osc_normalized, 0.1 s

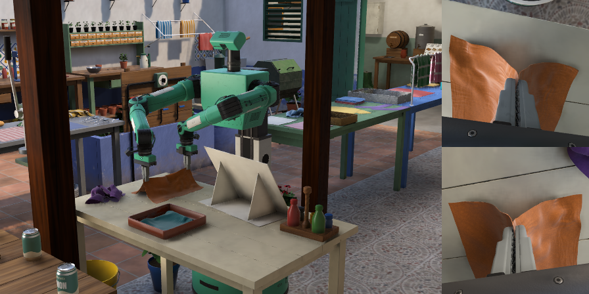R 685 -32 95, 0 0 -100, -3 -100 0, 2. L 409 -21 95, -1 1 -100, 3 100 1, 2. Base. Camera 2437 1947 887, -74 -63 -24, -65 76 -1

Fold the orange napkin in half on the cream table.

[0.003, 0.025, 0.050, 0.000, 0.000, 0.000, 0.90, -0.002, 0.027, 0.050, 0.000, 0.000, 0.000, 0.90, 0.000, 0.000, 0.000]
